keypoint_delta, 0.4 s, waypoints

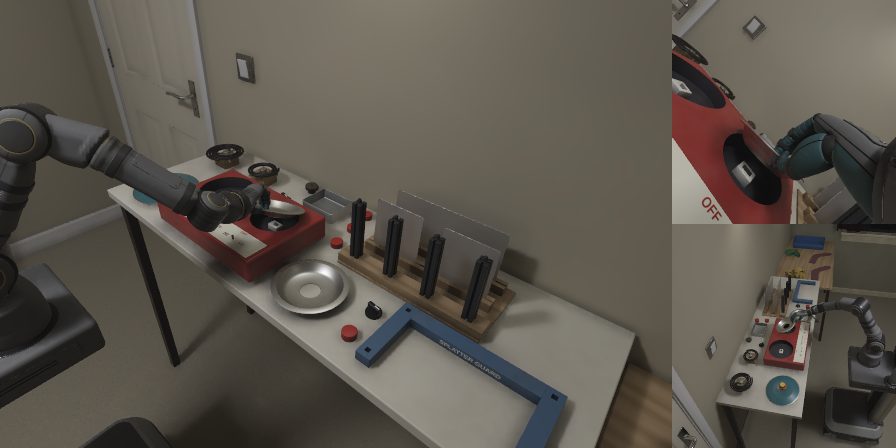R -165 536 847, 24 85 48, 38 -53 76, 0, tips 13 34 103, 18 44 104, 7 45 104. Base. Camera 1543, 1 56 83, 100 -2 0

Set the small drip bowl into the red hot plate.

R505520511483516465484522468t501514495i498487494m497491494 B500501500
